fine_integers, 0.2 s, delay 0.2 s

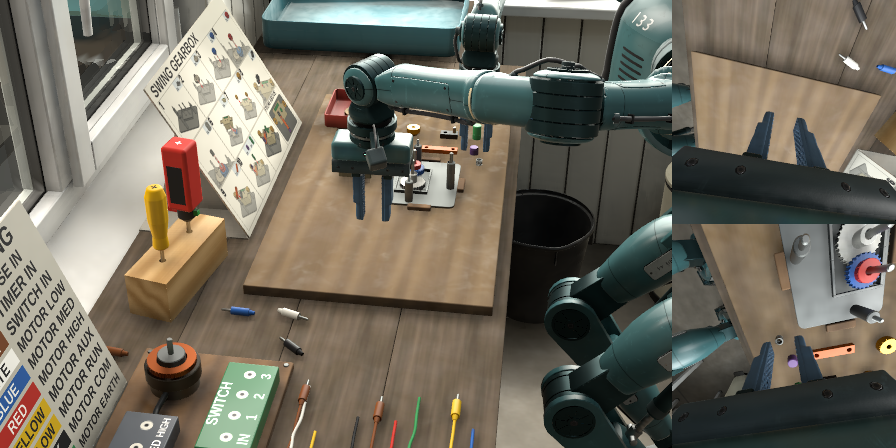R 367 -72 64, 0 0 -100, 100 0 0, 28. L 493 304 142, -1 0 -100, 100 -1 -1, 27. Base. Camera 288 1635 973, 16 -83 -54, -98 -18 -2
36712,-7249,6396,-22192,-22228,-82,2777,49336,30413,14197,-22277,-22058,73,2677,0,0,0

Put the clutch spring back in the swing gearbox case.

35879,-7691,6011,-22175,-22204,22,2777,49340,30426,14181,-22280,-22035,88,2677,-4,6,0
